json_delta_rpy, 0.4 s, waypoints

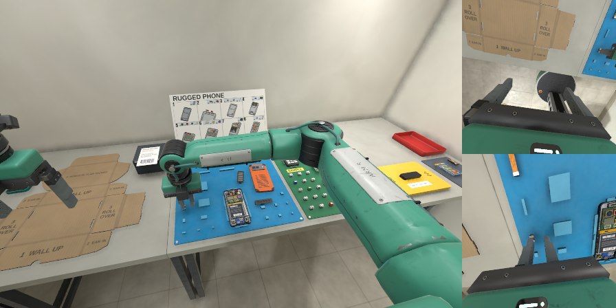R 536 56 31, 0 -1 -100, 0 -100 1, 22. L 432 325 236, 0 0 -100, 0 -100 0, 110. Base. Camera 140 -14 547, 77 -15 -62, -19 -98 0

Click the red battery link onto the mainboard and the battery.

{"right": {"position": {"x": 4.3, "y": 14.0, "z": -0.9}, "rotation": {"roll": 0.3, "pitch": -0.2, "yaw": 0.0}}, "left": {"position": {"x": -0.1, "y": -0.8, "z": 0.3}, "rotation": {"roll": 0.1, "pitch": -0.1, "yaw": 0.0}}}
